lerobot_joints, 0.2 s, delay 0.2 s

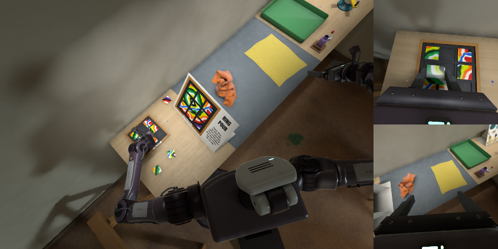R joints 46 112 -39 102 -51 19 -86, 485 -545 442, 68 6 -73, 11 -99 2, 110. L joints 1 54 -18 100 -43 -57 -76, 489 406 73, 41 31 -86, 52 -85 -6, 47. Torso joints 880. Base. Camera 107 155 1251, 32 -3 -95, -24 -97 -5
{"right_j1.pos": 46.0, "right_j2.pos": 112.4, "right_j3.pos": -39.0, "right_j4.pos": 101.9, "right_j5.pos": -50.6, "right_j6.pos": 18.8, "right_j7.pos": -86.5, "right_grip.pos": 100, "left_j1.pos": 1.0, "left_j2.pos": 53.6, "left_j3.pos": -17.7, "left_j4.pos": 99.8, "left_j5.pos": -42.9, "left_j6.pos": -57.1, "left_j7.pos": -75.5, "left_grip.pos": 43, "t1.pos": 880.0, "forward.pos": 0.0, "left.pos": 0.0, "turn_left.pos": 0.0}

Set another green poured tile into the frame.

{"right_j1.pos": 46.1, "right_j2.pos": 112.4, "right_j3.pos": -39.1, "right_j4.pos": 101.9, "right_j5.pos": -50.5, "right_j6.pos": 18.8, "right_j7.pos": -86.5, "right_grip.pos": 100, "left_j1.pos": 1.8, "left_j2.pos": 55.7, "left_j3.pos": -22.9, "left_j4.pos": 93.5, "left_j5.pos": -33.5, "left_j6.pos": -51.2, "left_j7.pos": -82.0, "left_grip.pos": 38, "t1.pos": 880.1, "forward.pos": 0.0, "left.pos": 0.0, "turn_left.pos": 0.0}
